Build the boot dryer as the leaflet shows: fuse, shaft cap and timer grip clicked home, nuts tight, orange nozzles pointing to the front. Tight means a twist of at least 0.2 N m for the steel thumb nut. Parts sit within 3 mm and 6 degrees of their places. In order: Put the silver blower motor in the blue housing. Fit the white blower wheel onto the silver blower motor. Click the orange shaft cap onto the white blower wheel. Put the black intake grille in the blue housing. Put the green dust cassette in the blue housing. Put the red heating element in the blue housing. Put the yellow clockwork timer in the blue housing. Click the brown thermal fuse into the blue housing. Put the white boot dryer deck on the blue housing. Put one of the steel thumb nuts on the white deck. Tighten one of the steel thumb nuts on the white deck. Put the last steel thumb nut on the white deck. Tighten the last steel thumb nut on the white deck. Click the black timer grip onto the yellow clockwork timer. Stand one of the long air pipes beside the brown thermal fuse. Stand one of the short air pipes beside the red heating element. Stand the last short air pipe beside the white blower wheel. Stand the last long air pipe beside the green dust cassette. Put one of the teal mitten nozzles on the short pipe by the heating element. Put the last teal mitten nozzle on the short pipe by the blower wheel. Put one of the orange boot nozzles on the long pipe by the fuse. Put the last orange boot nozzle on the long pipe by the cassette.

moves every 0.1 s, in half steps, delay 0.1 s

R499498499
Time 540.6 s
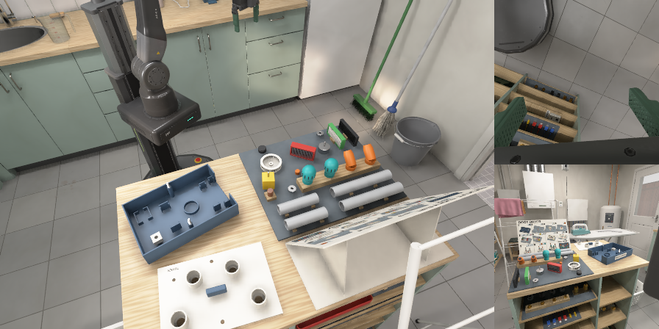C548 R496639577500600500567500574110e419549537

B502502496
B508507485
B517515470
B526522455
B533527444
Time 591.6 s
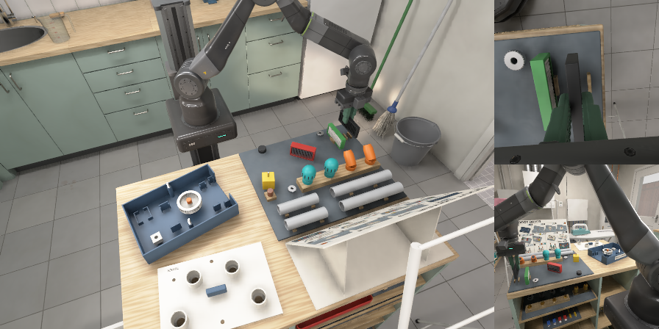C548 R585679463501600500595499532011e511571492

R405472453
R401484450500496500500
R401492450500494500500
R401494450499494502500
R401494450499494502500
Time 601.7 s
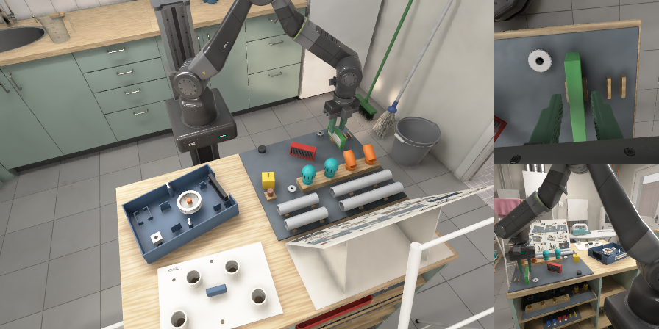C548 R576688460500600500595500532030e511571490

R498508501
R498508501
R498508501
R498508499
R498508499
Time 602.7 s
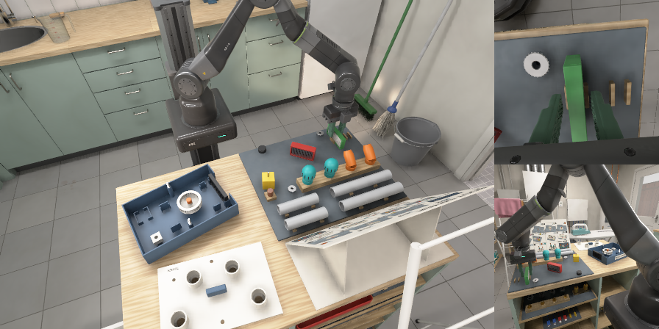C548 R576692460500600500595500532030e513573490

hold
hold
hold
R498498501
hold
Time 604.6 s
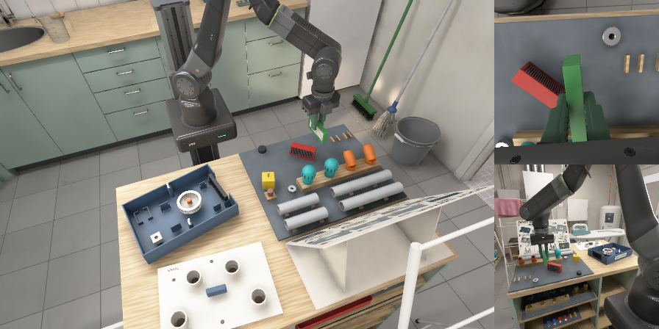C548 R552673446500600500593500536015e490558487

R396494446500494500500
R396494446500494500500
R397494444499494502500
R399496445499494502500
R399496445499494502500
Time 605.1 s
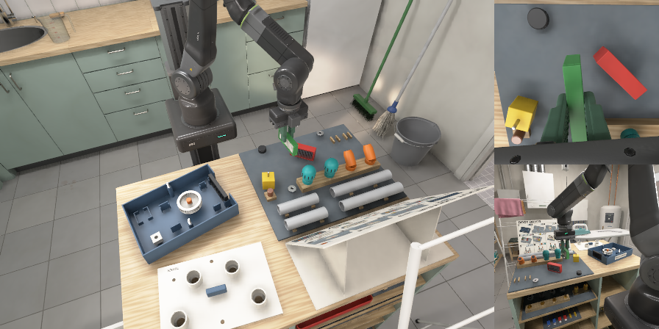C548 R525671431501600501591499542015e476554483

R397494444498494501500
R397494444498494501500
R397494444499494502500
R399494445499494502500
R399496445499494502500
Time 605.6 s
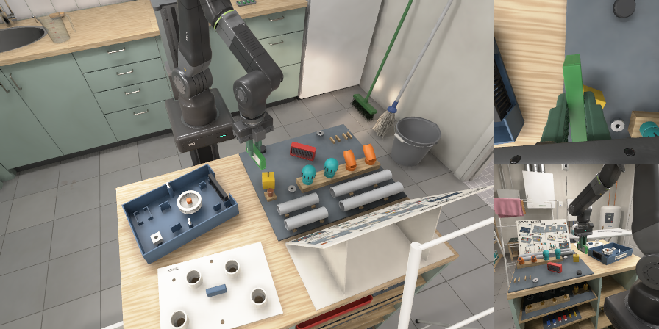C548 R498670417500600501588499547015e465552479

R399498445499494502500
R399500443498494499500
R404506446498496499500
R413514453499496502500
R439522466
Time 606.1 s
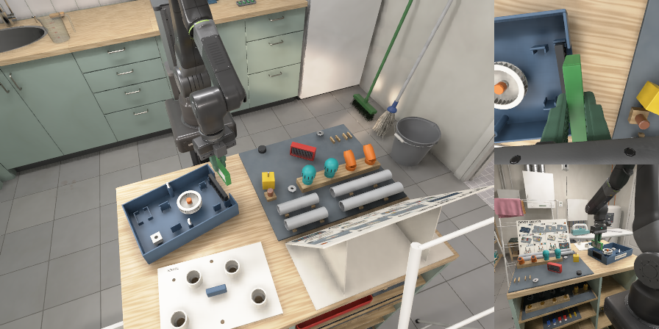C548 R472670402501600500586499551015e458552472

R464524480499498502500
R484516492
hold
hold
hold
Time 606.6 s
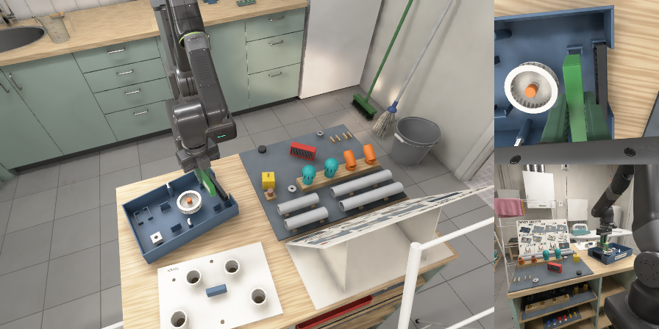C548 R462675397500600500585500553015e456555465

hold
hold
R501500502
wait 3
R501528502
R501552502
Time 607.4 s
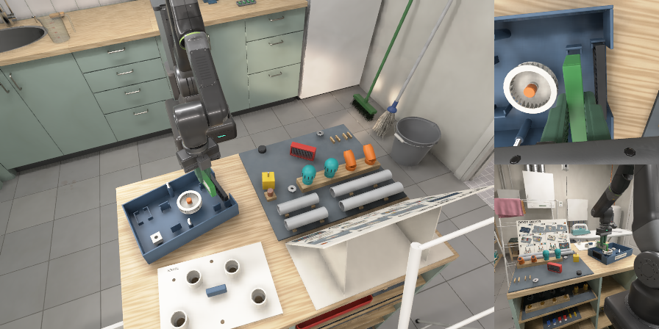C548 R462675397500600500585500553015e457555465

R502548501
R500528500
R499520502
R499518504
R499510502
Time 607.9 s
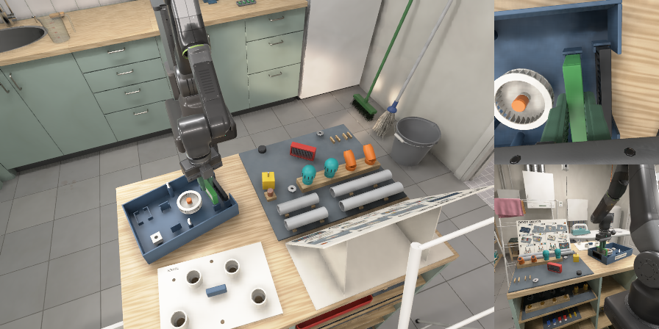C548 R463685397500600500585500553015e459558458

hold
hold
R499514504
R499528504
R499528502
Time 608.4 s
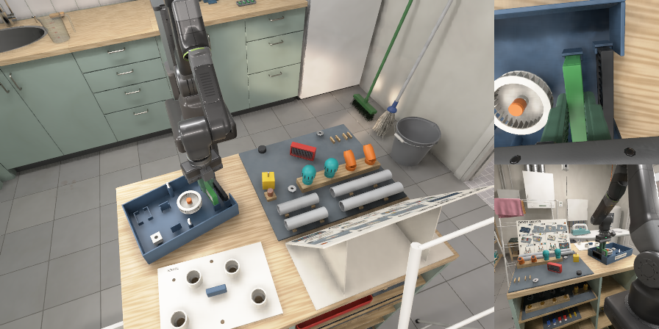C548 R463688397500600500585500553015e460559457

R499520502
hold
R499502504
hold
hold
R499502502500500500511
R499500502
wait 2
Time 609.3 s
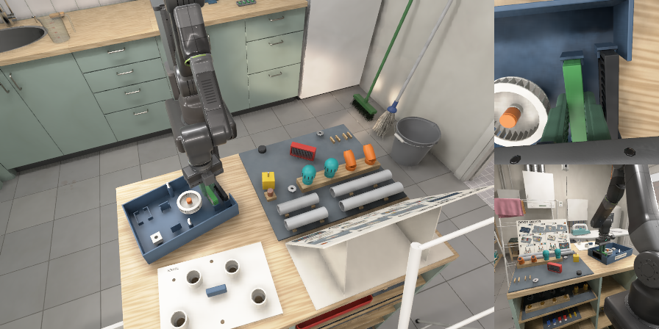C548 R463692397500600500585500553015e461561454

hold
hold
hold
hold
R499464502
R505434505
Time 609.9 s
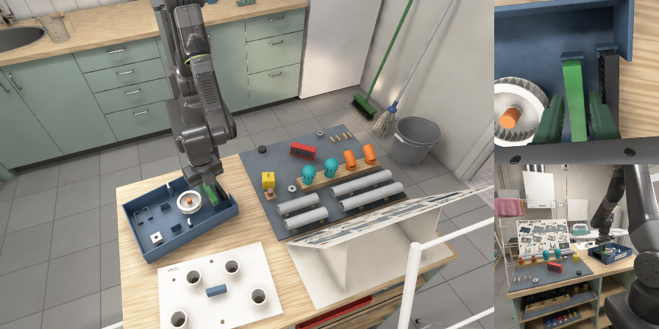C548 R463692397500600500585500553026e461561454

R530428520498494499500
R559444534500486500512
R583468546502482501500
R594490551500480500500
R598500554500480500500
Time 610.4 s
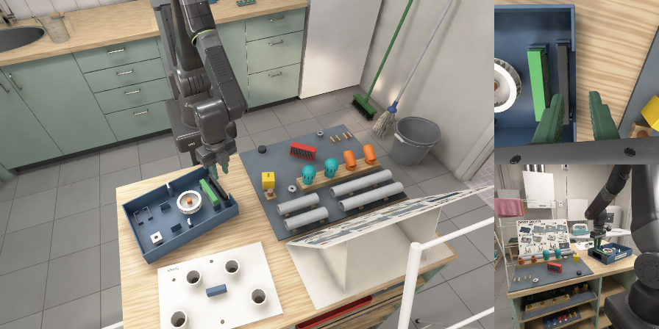C548 R476678404500600500579500561026e461554468

R596502554500480500500
R596504554501478498500
R598504554501478498500
R598502554501480498500
R598502552501480498500
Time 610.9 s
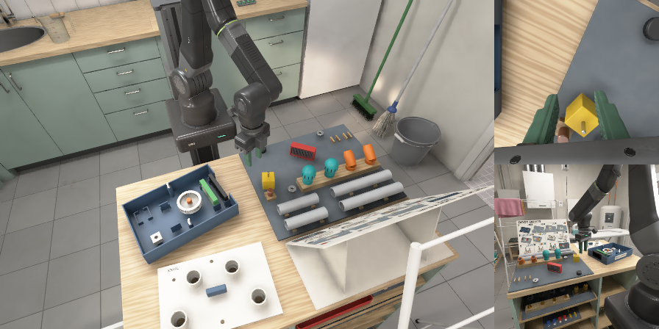C548 R503679418499600500566501575038e470554475

R596504552501478498500
R596504554502478499500
R598502554502480499500
R596504552500480500500
R589512548500480500500
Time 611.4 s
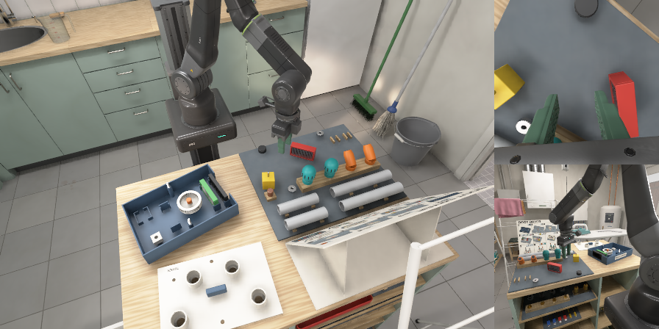C548 R529679432500600500550500586038e481556480

R576520542501484498500
R551528528501490498500
R525532515501494498500
R509520504
R499506502
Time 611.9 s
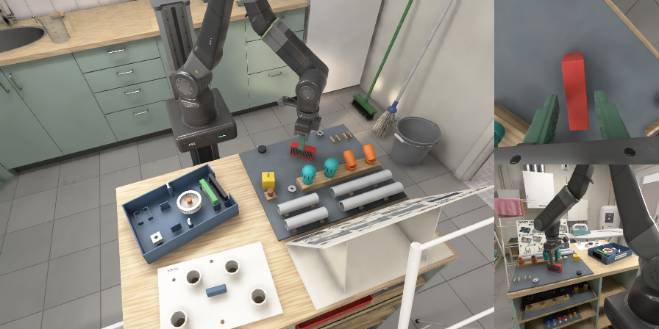C548 R544686440499600500541500591038e493561482

hold
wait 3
R496498499
hold
R496498499
hold
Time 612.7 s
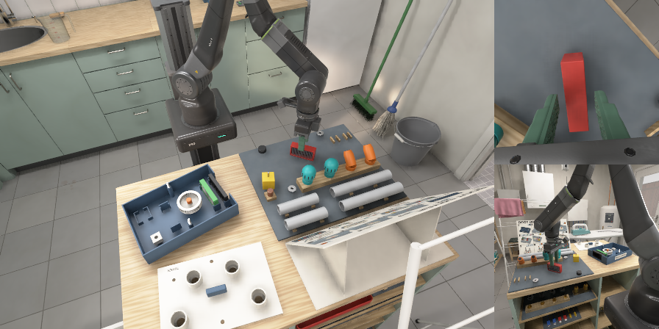C548 R543686440500600500541500591038e493561481

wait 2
R498502501
R498508501
R498510499
R498508499
R498508501
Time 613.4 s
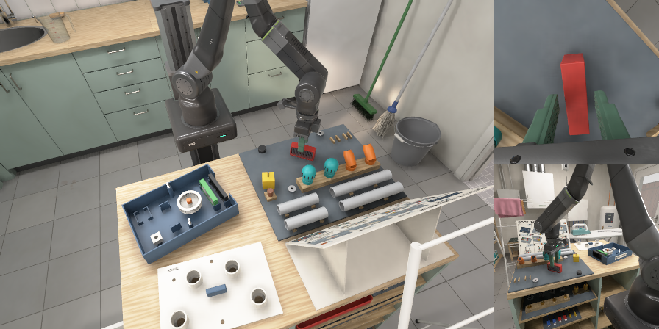C548 R543688440500600500541500591038e494562481

R498508501
R498508501
R498508499
R498510499
R498510499
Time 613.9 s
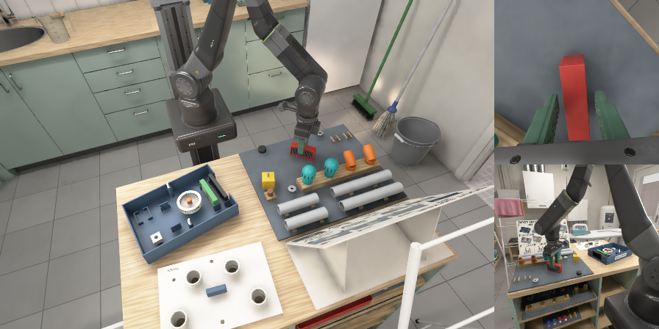C548 R543690440500600500541500591038e496563480

R496508501
R496506501
R498504501
hold
hold
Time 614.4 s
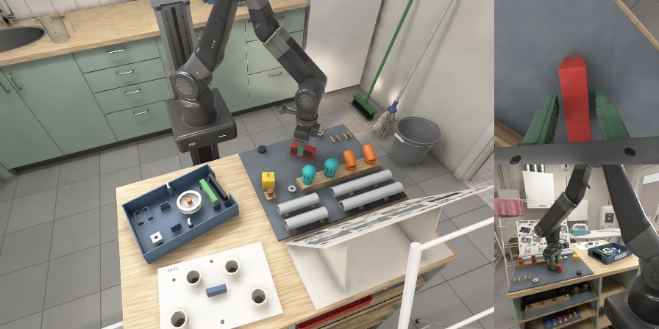C548 R543693440500600500541500591038e497564480

R498498501500500500472
hold
hold
hold
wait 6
R496486499
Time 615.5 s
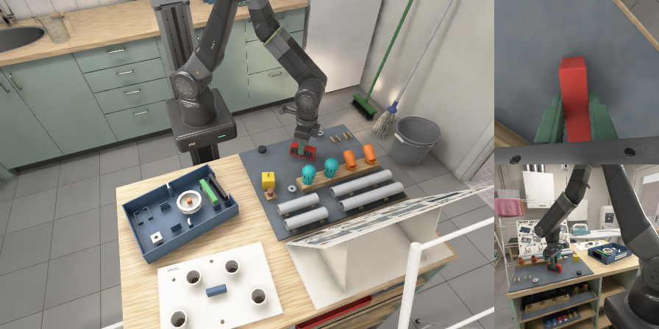C548 R543693440500600500541500591023e497564480

R496470499
R489446495500502500500
R480428491500504500500
R456426478500506500500
R435436464500510500500
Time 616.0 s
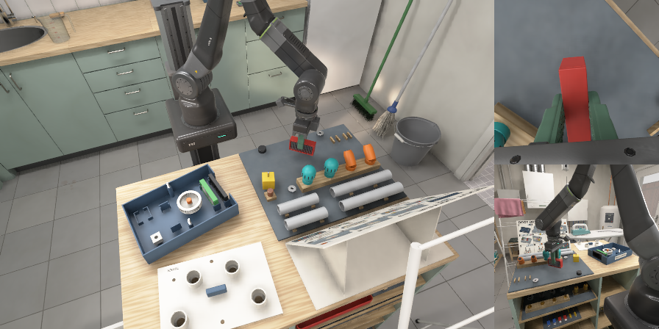C548 R541683439500600500542500591023e490560482

R419452454500512500500
R411468452500514500500
R408482449500514500500
R406490449499514502500
R406494449498514501500
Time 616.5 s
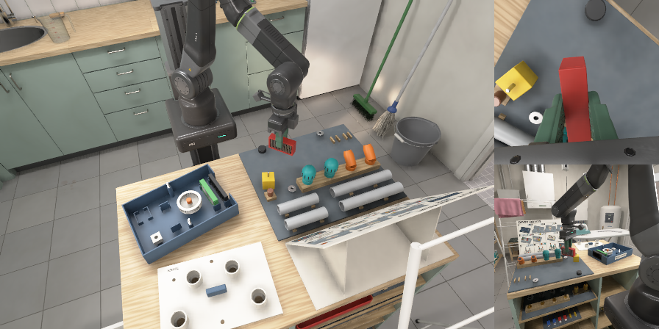C548 R521671427501600501552499586023e474553481

R406496449498514501500
R404496448500514500500
R404498446500514500500
R406498447499514502500
R406496449499514502500
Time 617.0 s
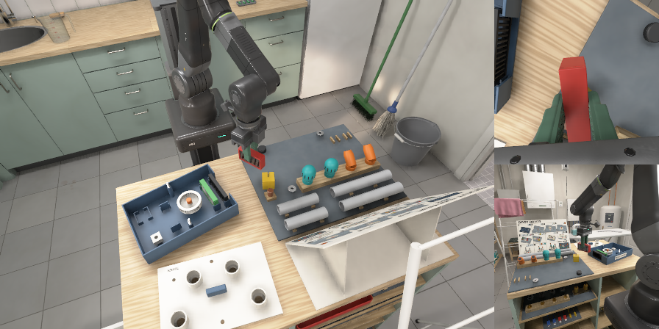C548 R496670413501600501562499578023e465552477

R406496449499516502500
R406496447498516501500
R406496447498514501500
R406496447499514502500
R408498447499514502500
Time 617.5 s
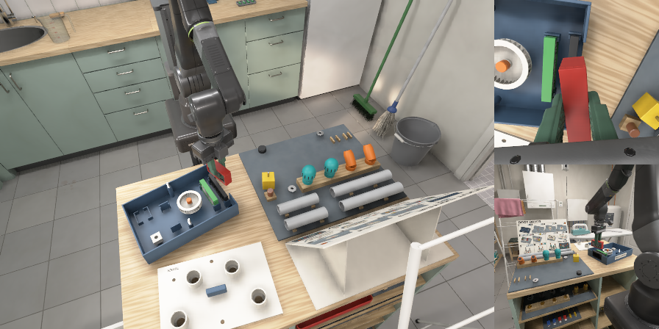C548 R471670399500600500573500569023e458553470

R408498449500514500500
R406500449500514500500
R408504449499514502500
R415510453499514502500
R426514458498512501500
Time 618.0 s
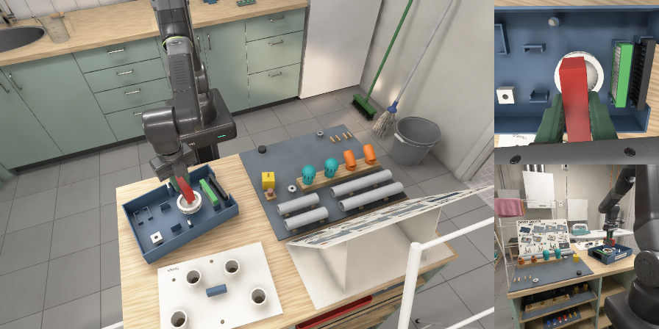C548 R446670385501600501581499559023e450557459

R448520470498508501500
R471522484
R489516495500502500500
R498504501
hold
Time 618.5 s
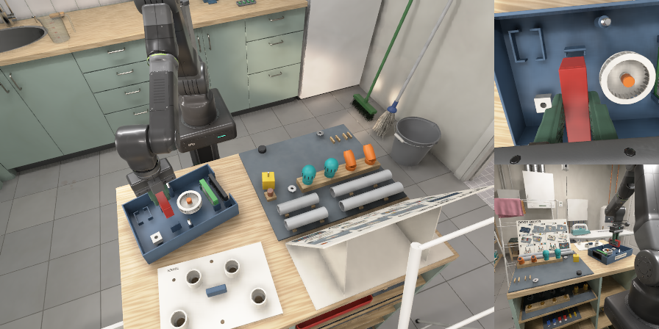C548 R433675377500600500585500553023e446561451

hold
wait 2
R503498503
hold
hold
R501498502
